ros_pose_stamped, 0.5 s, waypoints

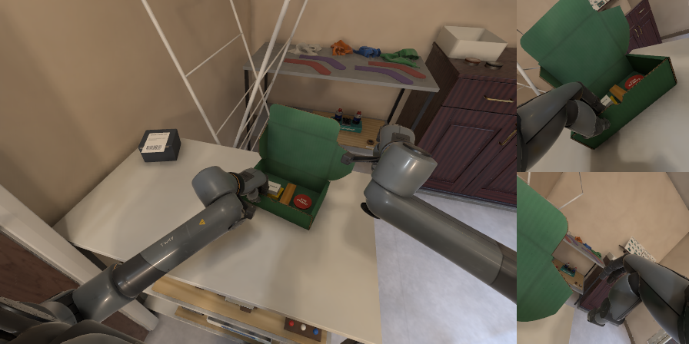R 648 -141 1007, 50 -9 -86, 85 -14 50, 64, tips 17 6 124, 27 87 125, 6 87 124, -16 87 121. L 537 148 854, 20 -8 -98, -93 31 -22, 0, tips 17 -41 123, 24 -55 125, 6 -54 124, -13 -52 122. Base. Head 17 45. Camera 125 23 1384, 68 21 -70, 29 -96 0
right_pose: {position: {x: 0.6483, y: -0.1409, z: 1.0067}, orientation: {x: 0.737, y: 0.624, z: 0.167, w: 0.200}}
right_gripper: {position: 0.0644}
right_thumb: {thumb_x: 0.0168, thumb_y: 0.0062, thumb_z: 0.1238}
right_index: {index_x: 0.0272, index_y: 0.0867, index_z: 0.1247}
right_middle: {middle_x: 0.0056, middle_y: 0.0874, middle_z: 0.1244}
right_ring: {ring_x: -0.0162, ring_y: 0.0873, ring_z: 0.1211}
left_pose: {position: {x: 0.5370, y: 0.1478, z: 0.8542}, orientation: {x: -0.581, y: 0.806, z: -0.091, w: 0.061}}
left_gripper: {position: 0.0000}
left_thumb: {thumb_x: 0.0166, thumb_y: -0.0414, thumb_z: 0.1228}
left_index: {index_x: 0.0242, index_y: -0.0548, index_z: 0.1248}
left_middle: {middle_x: 0.0056, middle_y: -0.0539, middle_z: 0.1237}
left_ring: {ring_x: -0.0130, ring_y: -0.0523, ring_z: 0.1216}
base: {forward: 0.0000, left: 0.0000, turn_left: 0.000}
head: {pan: 0.299, tilt: 0.782}

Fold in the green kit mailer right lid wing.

right_pose: {position: {x: 0.6530, y: -0.1396, z: 1.0045}, orientation: {x: 0.737, y: 0.624, z: 0.166, w: 0.199}}
right_gripper: {position: 0.0640}
right_thumb: {thumb_x: 0.0169, thumb_y: 0.0061, thumb_z: 0.1238}
right_index: {index_x: 0.0276, index_y: 0.0868, index_z: 0.1247}
right_middle: {middle_x: 0.0056, middle_y: 0.0867, middle_z: 0.1249}
right_ring: {ring_x: -0.0160, ring_y: 0.0871, ring_z: 0.1211}
left_pose: {position: {x: 0.5365, y: 0.1488, z: 0.8392}, orientation: {x: -0.584, y: 0.805, z: -0.085, w: 0.053}}
left_thumb: {thumb_x: 0.0218, thumb_y: -0.0725, thumb_z: 0.1060}
left_index: {index_x: 0.0222, index_y: -0.0346, index_z: 0.1148}
left_middle: {middle_x: 0.0056, middle_y: -0.0456, middle_z: 0.1194}
left_ring: {ring_x: -0.0120, ring_y: -0.0455, ring_z: 0.1189}
